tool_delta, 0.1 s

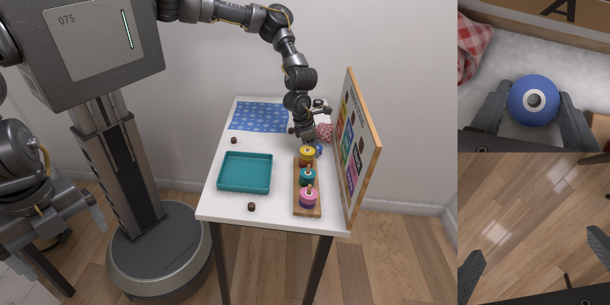R -298 403 258, 0 100 0, 68 0 73, 110. L 288 653 800, 41 91 -8, -19 0 -98, 49. Base. Camera 1451, -4 63 77, 100 6 0

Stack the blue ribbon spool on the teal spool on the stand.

R500500500500500500500 L505500490500500500494 B500500500
